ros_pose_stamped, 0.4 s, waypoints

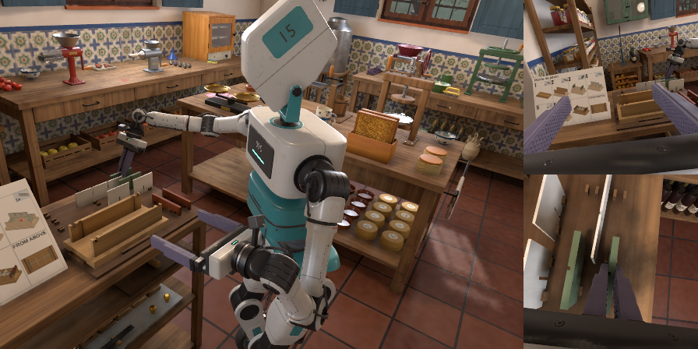R 531 -559 64, 36 26 -90, 59 -81 0, 9. L 420 257 349, 56 -82 -9, -82 -57 -2, 128. Base. Camera 539 938 853, -36 -81 -46, -93 35 10
right_pose: {position: {x: 0.5306, y: -0.5591, z: 0.0642}, orientation: {x: -0.925, y: -0.304, z: -0.216, w: 0.070}}
right_gripper: {position: 0.0093}
left_pose: {position: {x: 0.4203, y: 0.2568, z: 0.3485}, orientation: {x: 0.651, y: -0.349, z: 0.599, w: 0.309}}
left_gripper: {position: 0.1280}
base: {forward: 0.0000, left: 0.0000, turn_left: 0.000}

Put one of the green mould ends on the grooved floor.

right_pose: {position: {x: 0.5267, y: -0.5323, z: 0.1613}, orientation: {x: -0.957, y: -0.181, z: -0.224, w: 0.042}}
right_gripper: {position: 0.0004}
left_pose: {position: {x: 0.4203, y: 0.2568, z: 0.3486}, orientation: {x: 0.651, y: -0.349, z: 0.599, w: 0.308}}
